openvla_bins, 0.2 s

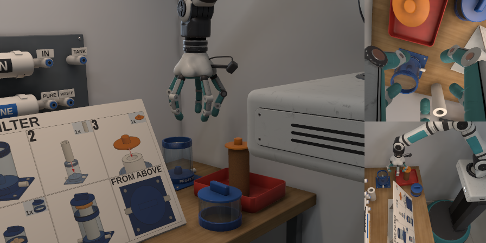R 32 -24 1052, 0 97 23, -99 3 -12, 84, tips 0 -50 146, 47 -15 146, 30 41 146, -29 40 146, -47 -16 146. Camera 403, -4 -98 -20

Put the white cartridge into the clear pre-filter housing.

94 133 138 130 114 128 136 128 128 128 128 128 128 128 128 128 128 128 128 128 128 128
